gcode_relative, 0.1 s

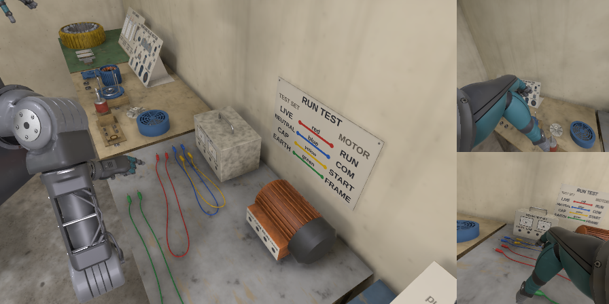R 309 -153 120, 50 4 -87, 57 -77 29, 71, tips 15 -12 123, 15 105 124, 6 43 75, -10 41 66. L 573 318 561, 20 -47 -86, -98 -2 -22, 96, tips 15 12 123, 21 -106 124, 4 -106 125, -13 -107 122. Base. Camera -310 -702 840, 73 20 -65, 26 -96 0

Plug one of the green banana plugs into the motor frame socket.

T1 G91 G1 X-13.7 Y0.2 Z-4.4 A2.6 B1.2 C-3.8 S71.9
